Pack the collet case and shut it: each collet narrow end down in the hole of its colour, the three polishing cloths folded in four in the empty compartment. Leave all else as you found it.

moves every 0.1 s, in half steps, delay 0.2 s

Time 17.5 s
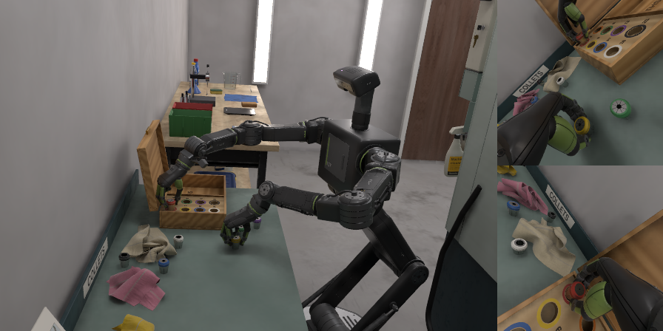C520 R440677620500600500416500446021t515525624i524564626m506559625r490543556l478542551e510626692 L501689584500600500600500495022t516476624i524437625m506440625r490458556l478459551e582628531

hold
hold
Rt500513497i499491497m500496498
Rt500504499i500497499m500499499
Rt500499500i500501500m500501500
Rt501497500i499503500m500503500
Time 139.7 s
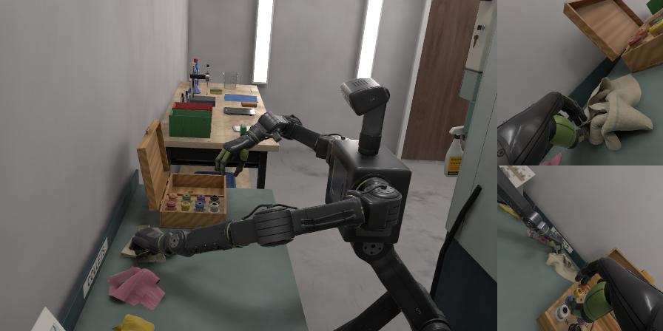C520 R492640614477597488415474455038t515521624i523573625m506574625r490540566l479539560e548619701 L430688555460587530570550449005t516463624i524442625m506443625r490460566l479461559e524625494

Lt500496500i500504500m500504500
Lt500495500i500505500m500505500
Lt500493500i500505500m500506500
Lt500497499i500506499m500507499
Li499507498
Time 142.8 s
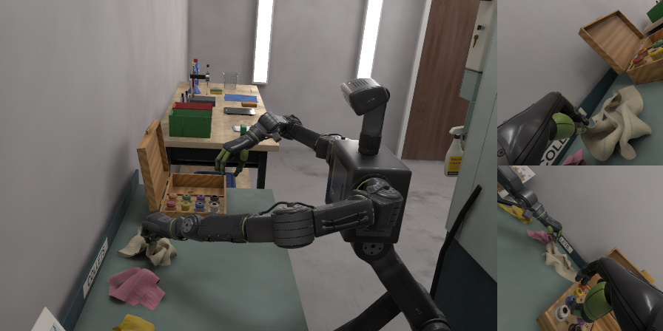C520 R492640614477597488415474455038t515521624i523573625m506574625r490540566l479539560e548619701 L439671547460587530570550449000t514458626i524450626m506449627r490457556l478458551e533616478

L509452505500494500500e507490492
L512448504500494500500e511492488
L513438505500494500500e509482491
L514432508500494500500e510470494
L517428507500494500500m498520488
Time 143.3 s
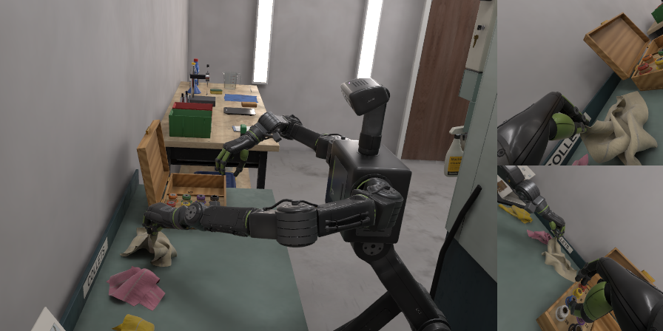C520 R492640614477597488415474455038t515521624i523573625m506574625r490540566l479539560e548619701 L441660548459587528572550451000t514458626i524450626m506449627r490457556l478458551e536612475

L518430505500494500500
L519428506502494501500
L522430505503494504500
L525430504503494504500
L528430504503496504500
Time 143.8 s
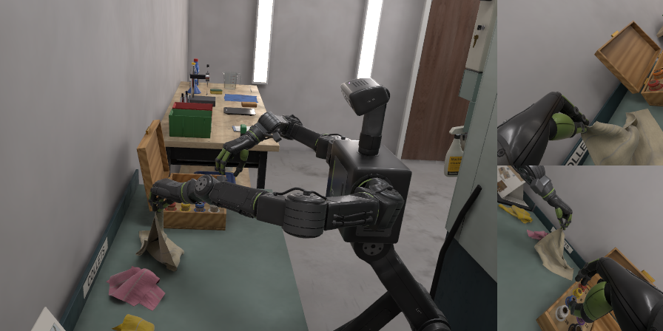C520 R492640614477597488415474455038t515521624i523573625m506574625r490540566l479539560e548619701 L445641550457586526574551456000t514458626i524450626m507450627r490457556l478458551e539605473

L529430505502496505500
L529432505503494504500
L531432505503494504500t505462481
L535434507503496504500
L540438506503496504500
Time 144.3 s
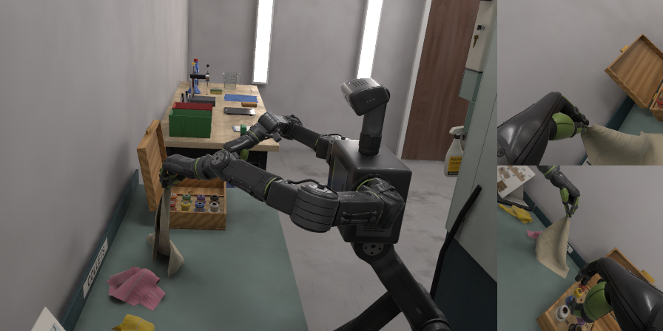C520 R492640614477597488415474455038t515521624i523573625m506574625r490540566l479539560e548619701 L452623551452584526574555461000t514458626i524450626m507450627r490457556l478458551e544598471

L546442504503498504500
L549450506
L551460507e522476494
L546466507
L540472506
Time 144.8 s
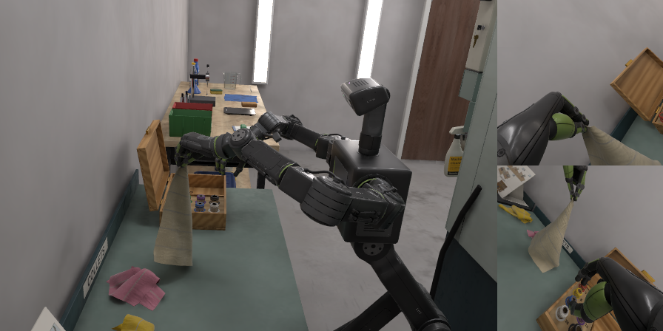C520 R492640614477597488415474455038t515521624i523573625m506574625r490540566l479539560e548619701 L463608553449582526573557464000t514457625i524450626m507451627r490457556l478458551e550593468

L534478505
L528482504
L520486502
L513490500
L509494500
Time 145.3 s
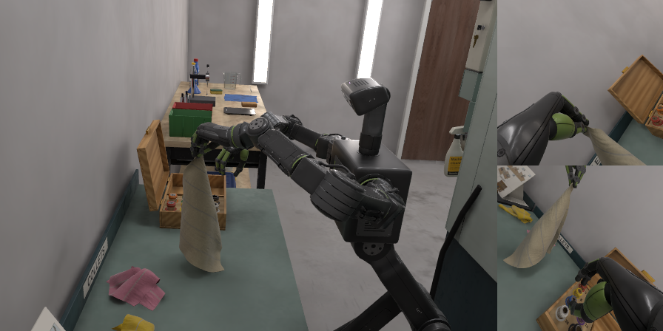C520 R492640614477597488415474455038t515521624i523573625m506574625r490540566l479539560e548619701 L472602554449582526573557463000t514457625i524450626m507451627r490457556l478458551e553590467

hold
hold
hold
hold
hold
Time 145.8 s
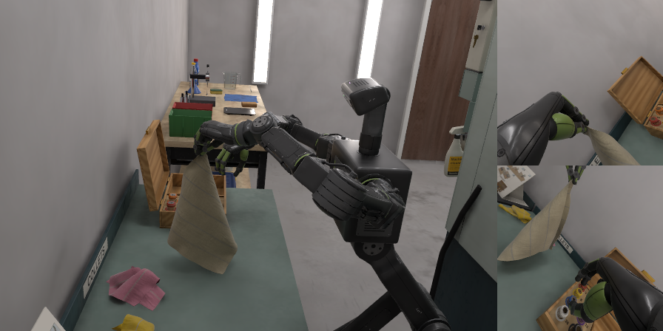C520 R492640614477597488415474455038t515521624i523573625m506574625r490540566l479539560e548619701 L473601554449582526573557463000t514457625i524450626m507451627r490457556l478458551e553590467

hold
L501498498
hold
hold
hold
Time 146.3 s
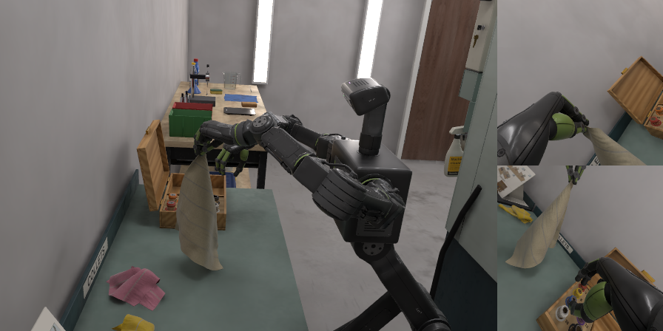C520 R492640614477597488415474455038t515521624i523573625m506574625r490540566l479539560e548619701 L473601554449582526573557463000t514457625i524450626m507451627r490457556l478458551e553590467

hold
hold
hold
hold
hold
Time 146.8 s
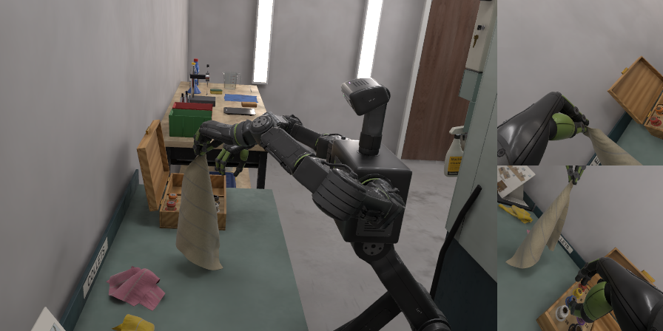C520 R492640614477597488415474455038t515521624i523573625m506574625r490540566l479539560e548619701 L473601554449582526573557463000t514457625i524450626m507451627r490457556l478458551e553590467

hold
hold
hold
hold
hold
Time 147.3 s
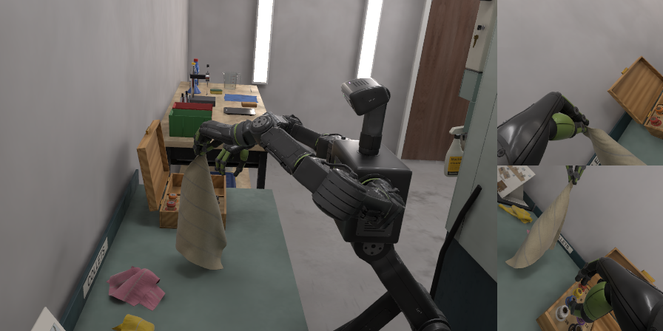C520 R492640614477597488415474455038t515521624i523573625m506574625r490540566l479539560e548619701 L473601554449582526573557463000t514457625i524450626m507451627r490457556l478458551e553590467

hold
hold
hold
hold
hold
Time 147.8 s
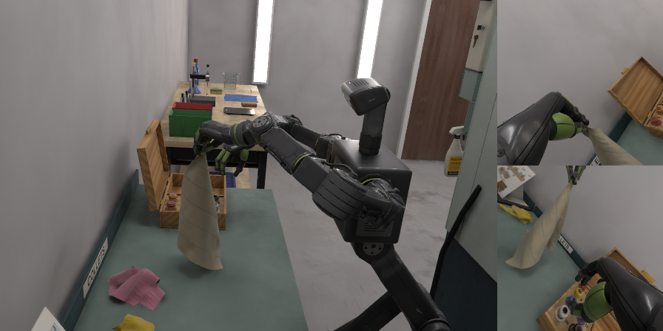C520 R492640614477597488415474455038t515521624i523573625m506574625r490540566l479539560e548619701 L473601554449582526573557463000t514457625i524450626m507451627r490457556l478458551e553590467

hold
hold
hold
hold
hold
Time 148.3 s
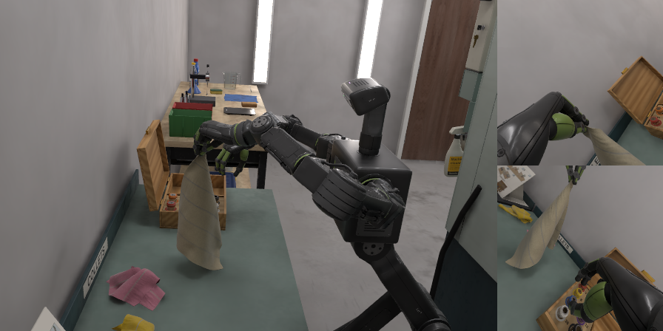C520 R492640614477597488415474455038t515521624i523573625m506574625r490540566l479539560e548619701 L473601554449582526573557463000t514457625i524450626m507451627r490457556l478458551e553590467

hold
hold
hold
hold
hold
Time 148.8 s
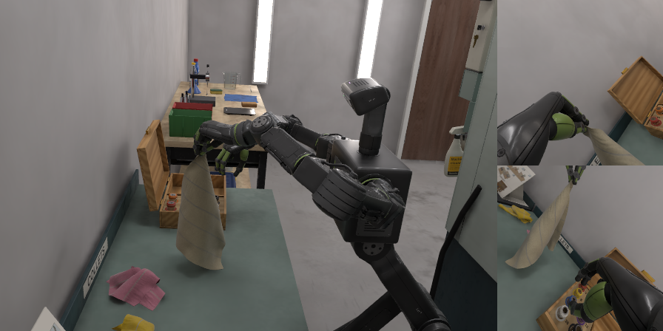C520 R492640614477597488415474455038t515521624i523573625m506574625r490540566l479539560e548619701 L473601554449582526573557463000t514457625i524450626m507451627r490457556l478458551e553590467

hold
hold
hold
hold
hold
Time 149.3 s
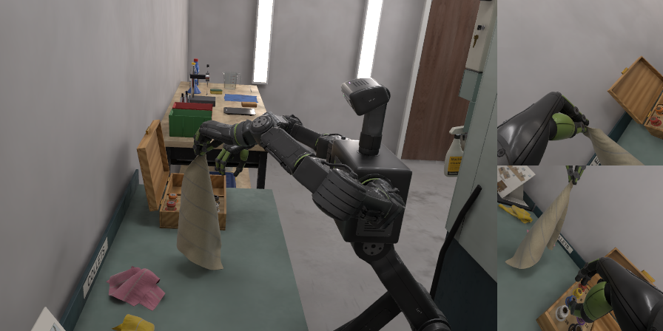C520 R492640614477597488415474455038t515521624i523573625m506574625r490540566l479539560e548619701 L473601554449582526573557463000t514457625i524450626m507451627r490457556l478458551e553590467

hold
hold
hold
hold
hold
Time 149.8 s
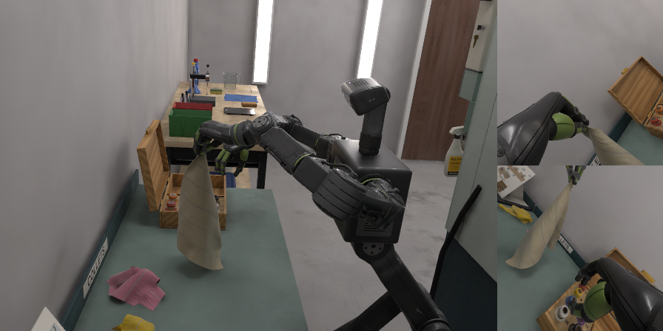C520 R492640614477597488415474455038t515521624i523573625m506574625r490540566l479539560e548619701 L473601554449582526573557463000t514457625i524450626m507451627r490457556l478458551e553590467

hold
hold
hold
hold
hold
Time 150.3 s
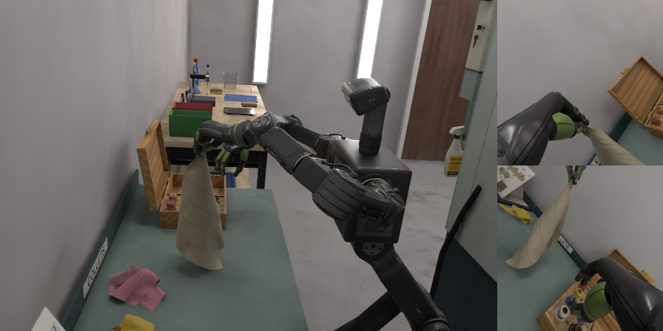C520 R492640614477597488415474455038t515521624i523573625m506574625r490540566l479539560e548619701 L473601554449582526573557463000t514457625i524450626m507451627r490457556l478458551e553590467

hold
hold
hold
hold
hold
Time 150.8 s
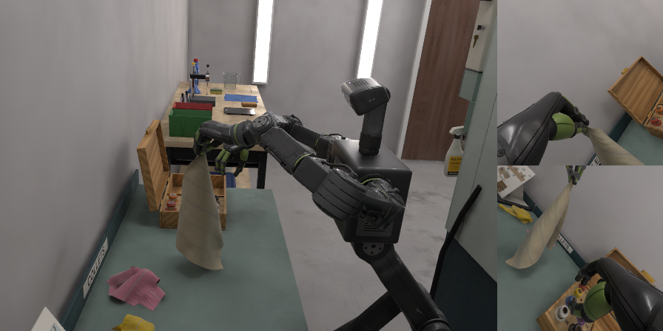C520 R492640614477597488415474455038t515521624i523573625m506574625r490540566l479539560e548619701 L473601554449582526573557463000t514457625i524450626m507451627r490457556l478458551e553590467

hold
hold
hold
hold
hold
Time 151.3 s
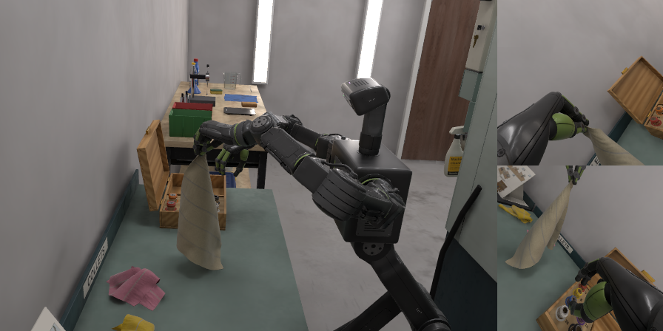C520 R492640614477597488415474455038t515521624i523573625m506574625r490540566l479539560e548619701 L473601554449582526573557463000t514457625i524450626m507451627r490457556l478458551e553590467

hold
hold
hold
hold
hold
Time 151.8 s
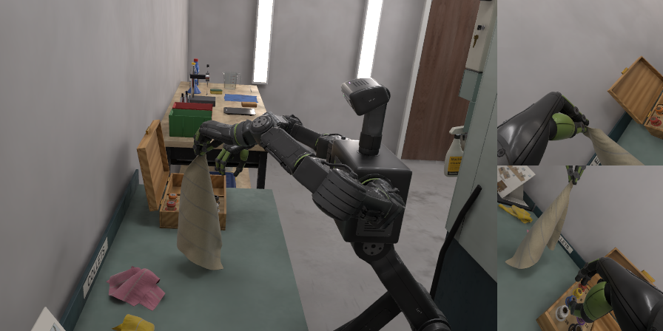C520 R492640614477597488415474455038t515521624i523573625m506574625r490540566l479539560e548619701 L473601554449582526573557463000t514457625i524450626m507451627r490457556l478458551e553590467

hold
hold
hold
hold
hold
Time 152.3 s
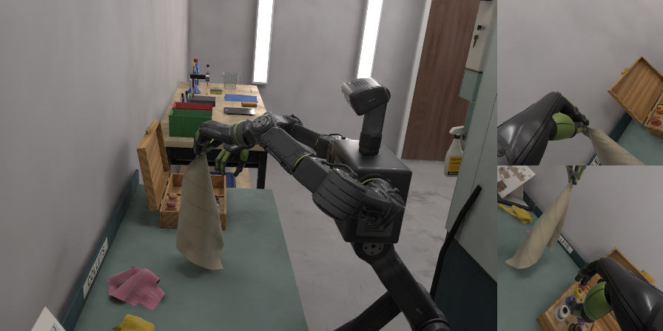C520 R492640614477597488415474455038t515521624i523573625m506574625r490540566l479539560e548619701 L473601554449582526573557463000t514457625i524450626m507451627r490457556l478458551e553590467

R492504489496502495500t500502500i500498500m500498500
R480508478491504491500t500504500i500496500m500495500
R468514467488506489500t500504500i500496500
R459518457484510487500t500504500i500496500m501495500
R450524450480512482500t500503500i500496500m501495500
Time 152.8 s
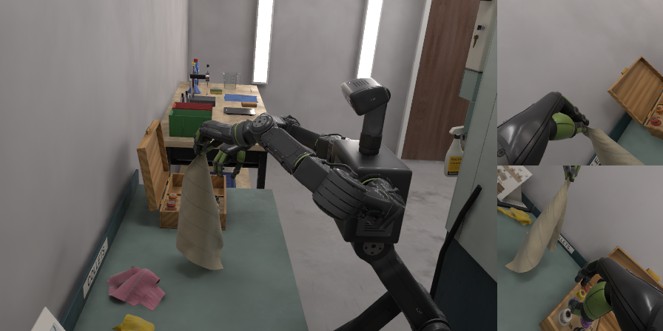C520 R487642610483597483412477459031t515524624i523570625m506570625r490540566l479539560e543620698 L473601554449582526573557463000t514457625i524450626m507451627r490457556l478458551e553590467

R445528443476512478500t500503500i500496500m500496500
R443528442476512478500t500504500i500497500
R442530439476512478500t500504499m500498499
R446532436475512479500t500502500m500499500
R448534436474512481500t500504499i500497499m500497499l500501499
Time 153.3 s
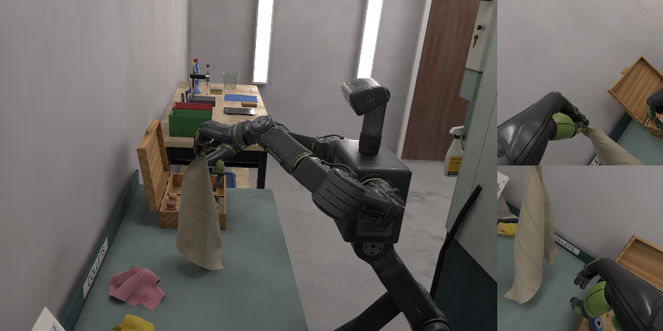C520 R472650594499593464405488473021t515529624i523565625m506564625r490540566l479539560e530626685 L473601554449582526573557463000t514457625i524450626m507451627r490457556l478458551e553590467

R455534439474510486500t500498500i501500500m500501500l500501500
R464534444473508487500t500499500
R472530451476508489500t500498501i500501501
R478524461481506492500
R485514474488504496500
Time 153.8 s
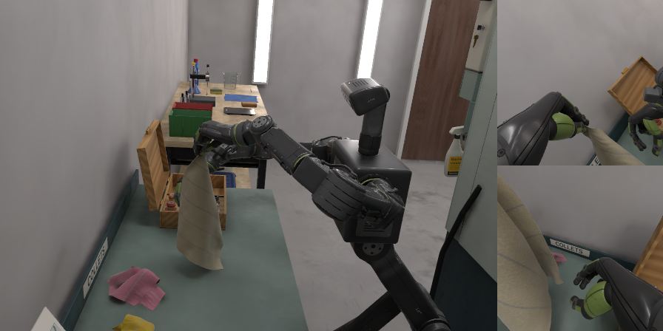C520 R461660577509581442402498483021t515529624i524564625m506565625r490540566l479540559e523636673 L473601554449582526573557463000t514457625i524450626m507451627r490457556l478458551e554590466

R491510484493504496500
hold
R501500498
R502498501499500502500
hold
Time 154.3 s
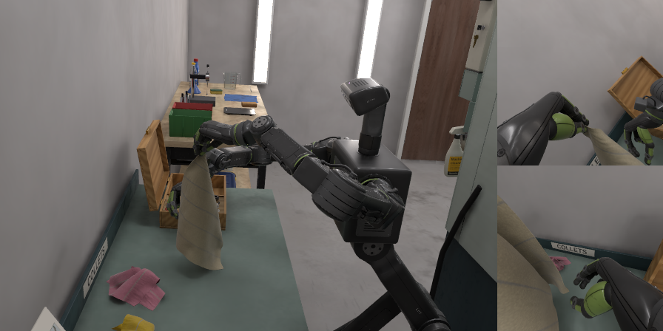C520 R458662572510577437401500485021t515529624i524564626m506565625r490540566l479540559e521638669 L473601554449582526573557463000t514457625i524450626m507451627r490457556l478458551e554590466

hold
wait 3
R503498504
hold
hold
hold
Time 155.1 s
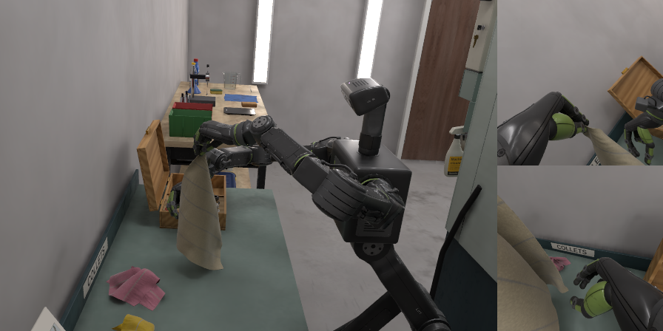C520 R458662573509577437401500485021t515529624i524564626m506565625r490540566l479540559e522639669 L473601554449582526573557464000t514457625i524450626m507451627r490457556l478458551e554590466

R503500486
R504502472
R502504467
R501504469
R504504468
R505502471
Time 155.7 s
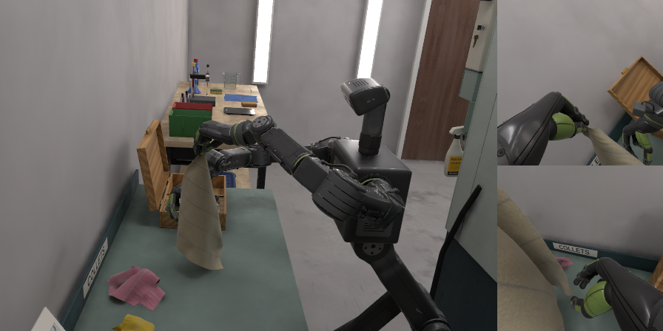C520 R458663567509577437401500485021t515529624i524564626m506565625r490540566l479540559e520639664 L473601554449582526573557464000t514457625i524450626m507451627r490457556l478458551e554590466

R502502479
R502500488
R503498495
hold
hold
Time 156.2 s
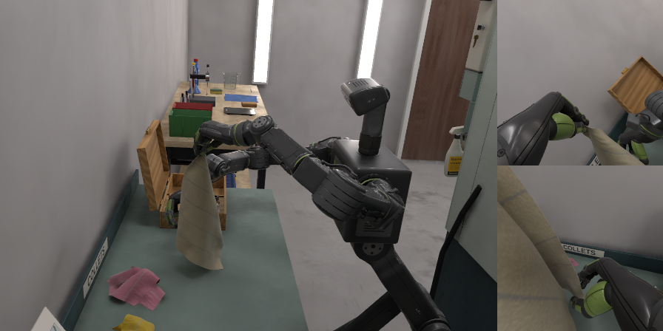C520 R458665561509577437401500485021t515529624i524564626m506565625r490540566l479540559e518640660 L473601553449582526573557463000t514457625i524450626m507451627r490457556l478458551e554590466

Rt500506500i500494500m500496501
hold
Ri500493500m500495500
Rt500505500i500493500m500494500
Rt500505500i500493500m500494500
Rt500505500i500493499m500494500
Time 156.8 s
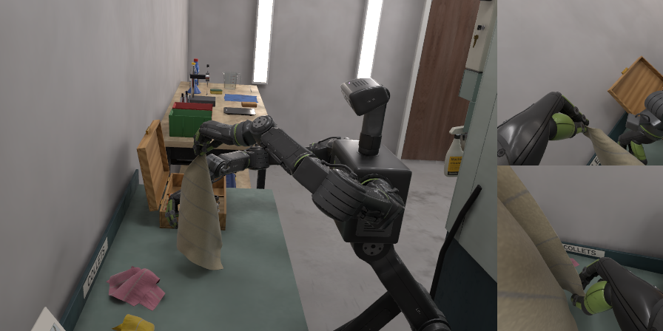C520 R459664560509577437401500485009t515535624i524558626m506560626r490540566l479540559e518640660 L473601554449582526573557464000t514457625i524450626m507451627r490457556l478458551e554590466

Rt500505500i500493499m500494500
Rt500505500i500494499m500494500
Rt500508499m500493499
Rt500509497i498495498m499495497
Rt502523491i496490496m499489493r500500498l500500498
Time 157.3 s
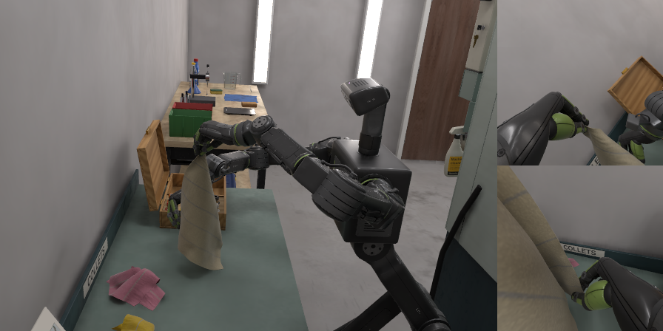C520 R459664561509577437401500485000t515537626i525550626m507554627r490540566l479540559e518640660 L473601554449582526573557464000t514457625i524450626m507451627r490457556l478458551e554590466

Rt504534484i494484493m498484490r500500497
Rt504537482i493482492m498482490l501500497
Rm497483490r500500497
Ri494481491r500500497l501501498
Ri493483492l500500498
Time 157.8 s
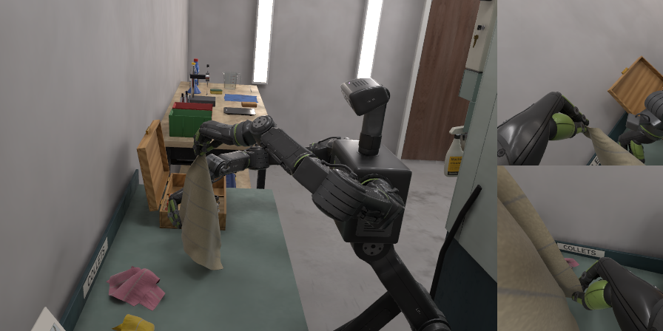C520 R459664561509577437401500485000t515537626i524550626m506552626r490540563l479540557e518640660 L473601554449582526573557464000t514457625i524450626m507451627r490457556l478458551e554590466

Ri494486493r500500497l500500498
R503496504l500500498
R503492511502500501500r500501497l500501498 L504498497498498499500
R503488520504500502500l500501498 L506498494498496499500
R505482528505502503500l500501498 L507498492499496497500
